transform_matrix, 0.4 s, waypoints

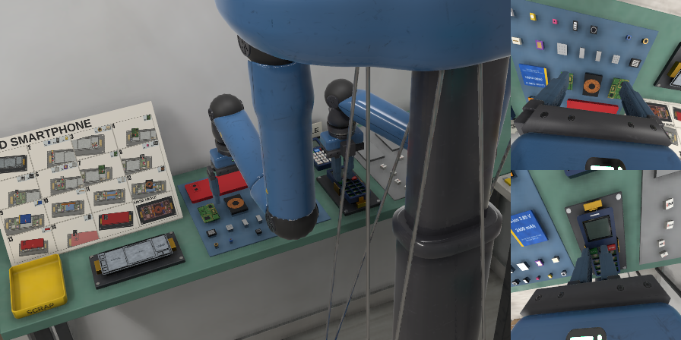R 355 -32 57, 0 0 -100, -5 -100 0, 19. L 373 239 82, 0 0 -100, 0 100 0, 94. Base. Camera -842 538 1006, 79 -23 -57, -34 -94 -9
right matrix: 0.999 -0.047 -0.002 0.355 -0.047 -0.999 -0.005 -0.032 -0.001 0.005 -1.000 0.057; gripper: 0.019
left matrix: -1.000 0.000 0.000 0.373 0.000 1.000 0.000 0.239 0.000 0.000 -1.000 0.082; gripper: 0.094
base: 0.000 0.000 0.000

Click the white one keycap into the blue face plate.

right matrix: 0.791 -0.612 -0.003 0.359 -0.612 -0.791 -0.001 -0.093 -0.002 0.003 -1.000 0.066; gripper: 0.023
left matrix: -1.000 0.000 0.000 0.373 0.000 1.000 0.000 0.239 0.000 0.000 -1.000 0.083
